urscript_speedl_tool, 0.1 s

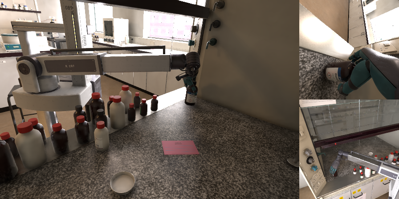R 259 322 877, 44 89 9, -19 0 98, 84, tips 15 -1 122, 21 97 121, 4 98 123, -12 98 120, -28 97 101. Camera 410, 2 41 91, 100 -5 0

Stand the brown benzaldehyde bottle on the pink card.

speedl(in_tool([0.004, 0.000, -0.002, 0.08, 0.01, -0.04]), a=5)
rq_move(82)
set_thumb([0.010, 0.128, -0.005])
set_index([0.000, -0.063, 0.008])
set_middle([0.000, -0.033, 0.000])
set_ring([0.000, 0.000, 0.000])
set_little([0.000, 0.000, 0.000])
